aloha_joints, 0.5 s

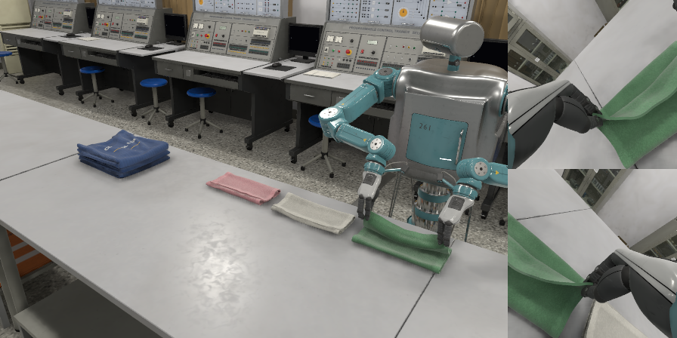R joints 75 21 -79 90 32 -76 70, 587 -60 881, 4 0 -100, 100 2 4, 0, tips 15 35 125, 21 49 125, 5 50 126. L joints 56 34 -53 99 28 -77 48, 584 177 880, 4 0 -100, -100 3 -4, 0, tips 15 -37 125, 22 -49 125, 3 -47 126. Torso joints 285. Base. Camera 1742 376 1598, -72 -55 -42, -61 79 0
[0.983, 0.592, -0.929, 1.736, 0.494, -1.349, 0.843, 0.00, 0.015, -0.037, 0.125, 0.022, -0.049, 0.125, 0.003, -0.047, 0.126, 1.310, 0.372, -1.388, 1.578, 0.560, -1.327, 1.213, 0.00, 0.015, 0.035, 0.125, 0.021, 0.049, 0.125, 0.005, 0.050, 0.126, 0.285, 0.000, 0.000, 0.000]

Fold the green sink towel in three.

[0.982, 0.592, -0.929, 1.733, 0.492, -1.346, 0.843, 0.00, 0.020, -0.073, 0.106, 0.018, -0.025, 0.113, 0.006, -0.034, 0.118, 1.307, 0.376, -1.386, 1.581, 0.564, -1.322, 1.210, 0.00, 0.019, 0.073, 0.106, 0.017, 0.025, 0.111, 0.005, 0.035, 0.118, 0.285, 0.000, 0.000, 0.000]
